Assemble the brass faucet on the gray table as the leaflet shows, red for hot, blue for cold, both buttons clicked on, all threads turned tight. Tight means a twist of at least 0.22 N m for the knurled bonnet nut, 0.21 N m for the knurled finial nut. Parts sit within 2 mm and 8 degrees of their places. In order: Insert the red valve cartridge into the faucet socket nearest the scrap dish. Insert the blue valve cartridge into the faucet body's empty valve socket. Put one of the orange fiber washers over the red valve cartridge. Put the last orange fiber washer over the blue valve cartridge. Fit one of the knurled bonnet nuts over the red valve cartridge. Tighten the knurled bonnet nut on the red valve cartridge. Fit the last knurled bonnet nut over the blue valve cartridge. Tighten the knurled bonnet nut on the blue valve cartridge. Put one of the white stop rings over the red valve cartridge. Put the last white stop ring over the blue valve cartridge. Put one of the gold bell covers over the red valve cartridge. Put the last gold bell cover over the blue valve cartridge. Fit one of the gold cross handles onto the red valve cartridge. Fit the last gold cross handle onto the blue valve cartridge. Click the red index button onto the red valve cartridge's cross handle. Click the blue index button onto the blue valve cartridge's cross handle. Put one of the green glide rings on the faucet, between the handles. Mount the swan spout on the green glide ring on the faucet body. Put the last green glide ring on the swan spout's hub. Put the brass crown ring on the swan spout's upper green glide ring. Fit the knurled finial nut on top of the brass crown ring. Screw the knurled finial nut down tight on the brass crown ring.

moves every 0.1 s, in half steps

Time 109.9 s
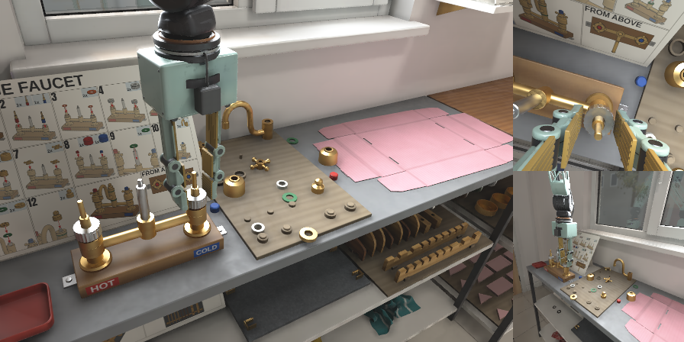C534 R478598386500600500575500567044e527408363

R500502500500418500500
R500500500500418500500
R500500500500416500500
R500500500500416500500
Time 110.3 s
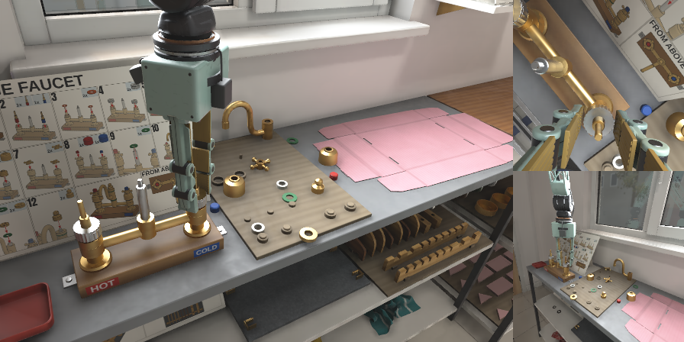C534 R478598386500600500523500597044e527408364

R500500500500416500500
R500500500500416500500
R500500500500416500500
R501500501500416500500
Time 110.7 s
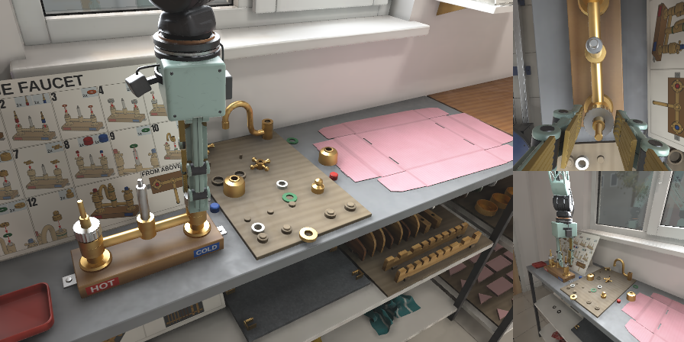C534 R478598386500600500461500592044e527408364

R501500501500416500500
R500500500500418500500
R500500500500418500500
R500500500500416500500
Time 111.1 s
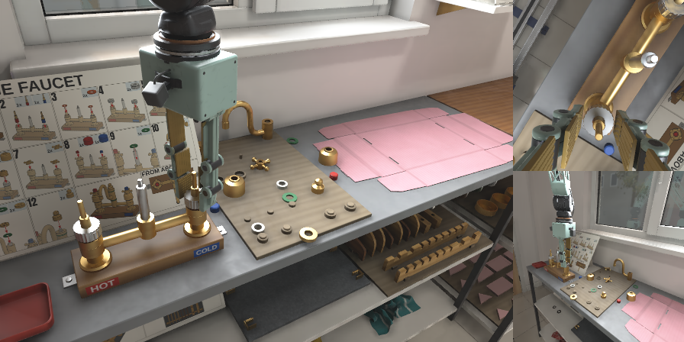C534 R478598386500600500415500553044e527408364

R500500500500416500500
R500500500500416500500
R500500500500416500500
R500500500500416500500
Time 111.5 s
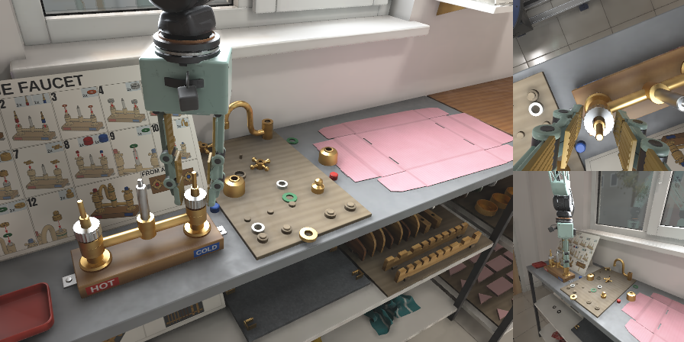C534 R478598386500600500400500494044e527408364

R500500500500416500500
R500500500500416500500
R500500500500420500500
R500500500500432500500
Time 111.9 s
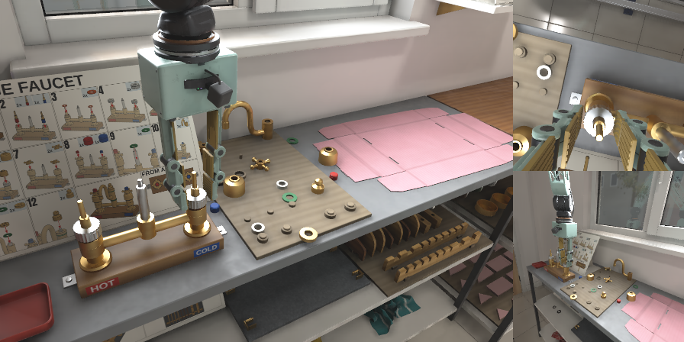C534 R478598386500600500421500438044e527408364

R500500500500448500486
R500500500500470500500
hold
R500500500500516500500
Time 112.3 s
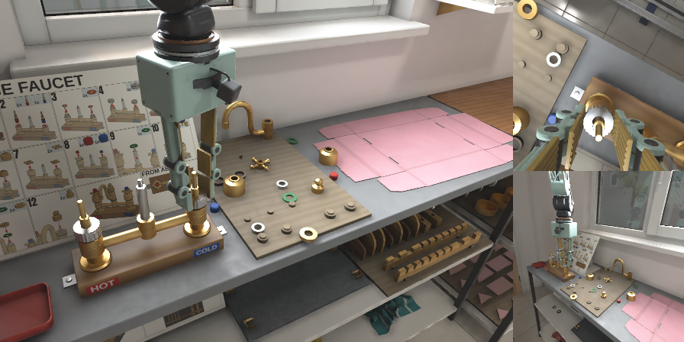C534 R478598386500600500434500425037e527408363

R500500500500538500500
R500500500500562500500
R500500500500576500500
R500500500500584500490
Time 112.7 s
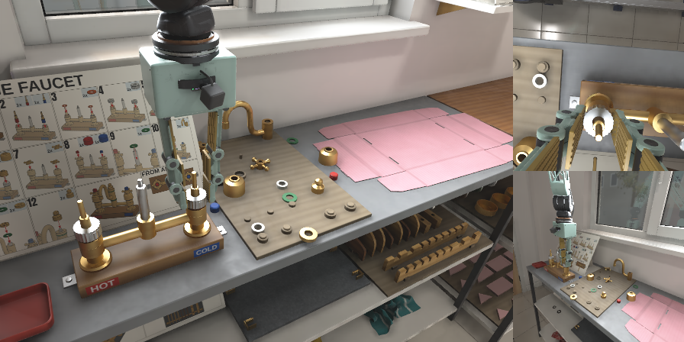C534 R478598386500600500407500464037e527408363

R500500500500584500500
R500500500500584500500
R500500500500582500500
R500500500500584500500
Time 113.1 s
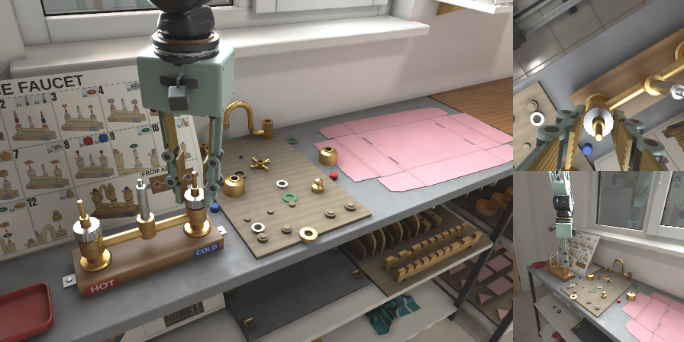C534 R478598386500600500403500524037e527408364

R500500500500584500500
R500500500500582500500
R500500500500582500500
R500500500500584500500
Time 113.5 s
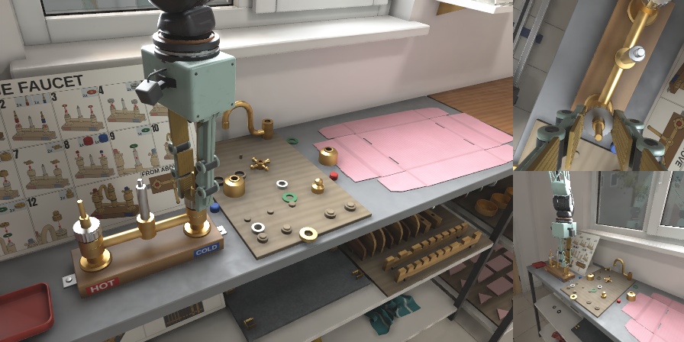C534 R478598386500600500435500576037e527408364

R500500500500584500500
R500500500500584500500
R500500500500584500500
R500500500500584500500
